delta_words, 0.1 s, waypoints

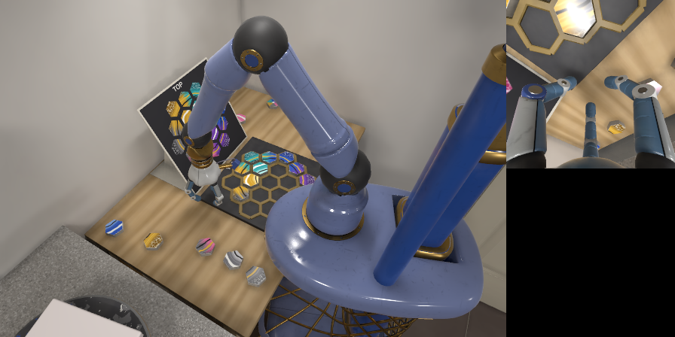R -142 821 642, 1 100 0, -29 0 -96, 49, tips 0 -33 147, 28 16 147, -28 16 147. Base. Camera 892, -1 74 67, 100 1 0

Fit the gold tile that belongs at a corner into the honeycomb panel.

R left 70 near 50 ccw 3 tipleft 1 close 1t500500500i500500500m500500500 B500500500
